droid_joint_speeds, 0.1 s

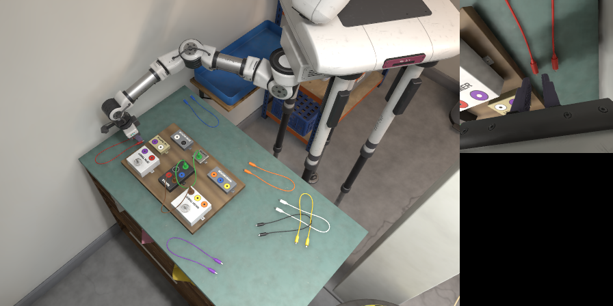R joints 36 96 -112 66 -74 88 7, 820 -81 52, -24 -8 -97, 33 -94 0, 20. Torso joints 682. Base. Camera 678 909 1385, -14 -52 -84, -97 23 2

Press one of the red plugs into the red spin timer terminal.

[-0.03, -0.03, -0.01, -0.03, -0.01, -0.02, 0.00, 0.82, 0.000, 0.000, 0.000, 0.00]
